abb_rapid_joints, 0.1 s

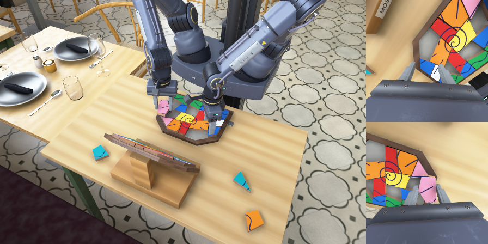R joints -8 41 13 112 -43 43 28, 410 -89 60, 0 0 -100, 43 -90 0, 46. L joints -1 39 17 113 -45 44 1, 410 115 61, 0 -1 -100, -77 -63 1, 61. Torso joints 489. Base. Camera 1048 374 789, -60 -35 -72, -50 87 -1
T_ROB_R: MoveAbsJ [-7.7,40.8,13.1,111.5,-42.5,43.4,27.9], vmax, fine, tool0;
T_ROB_R: g_MoveTo 45.8;
T_ROB_L: MoveAbsJ [-1.2,39.1,16.6,113.1,-44.8,44.0,0.9], vmax, fine, tool0;
T_ROB_L: g_MoveTo 60.9;
Set_torso [488.6];
Set_base [0.0,0.0,0.0];

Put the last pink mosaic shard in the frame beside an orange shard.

T_ROB_R: MoveAbsJ [-15.8,44.5,9.6,106.6,-37.8,44.1,51.9], vmax, fine, tool0;
T_ROB_R: g_MoveTo 36.0;
T_ROB_L: MoveAbsJ [3.9,39.5,13.6,105.4,-41.1,46.3,2.0], vmax, fine, tool0;
Set_base [-0.2,-0.1,0.0];
